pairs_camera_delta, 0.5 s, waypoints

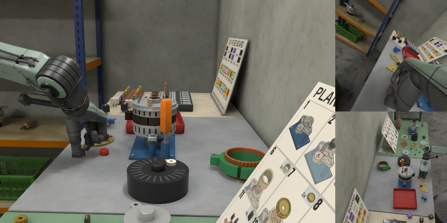R -216 112 835, 0 96 29, 19 -29 94, 6, tips 22 38 128, 24 74 130, 8 52 88, -13 48 79. Base. Camera 323, 2 -97 -25

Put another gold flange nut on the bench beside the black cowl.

position x=+92 y=-135 z=+27 rotation rx=-9.7 ry=+30.6 rz=-5.0 thumb thumb_x=+0 thumb_y=+0 thumb_z=+0 index index_x=+0 index_y=+0 index_z=+0 middle middle_x=+0 middle_y=+0 middle_z=+1 ring ring_x=+0 ring_y=+0 ring_z=+0
